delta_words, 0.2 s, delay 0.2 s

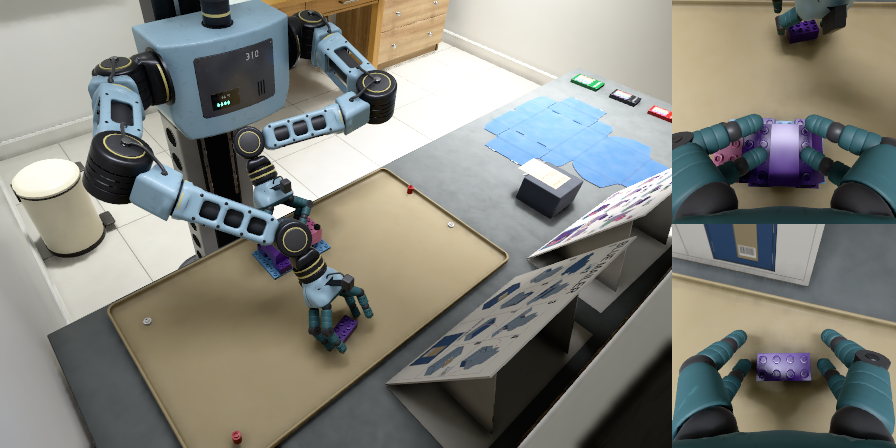R 58 764 494, 52 78 -35, -57 1 -82, 77, tips 19 -46 131, 19 47 132, -19 47 131, -19 -47 131. L -67 720 696, 42 76 -49, -76 0 -65, 36, tips 19 26 110, 19 -26 110, -19 -25 110, -19 25 110. Base. Camera 805, 3 70 72, 100 -4 0

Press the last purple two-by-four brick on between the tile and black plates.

R down 2 close 24t500513500i500486500m500485500r500515500 L right 51 up 24 away 17 ccw 11 close 8t500494499i500503499m500505499r500496499 B500500500
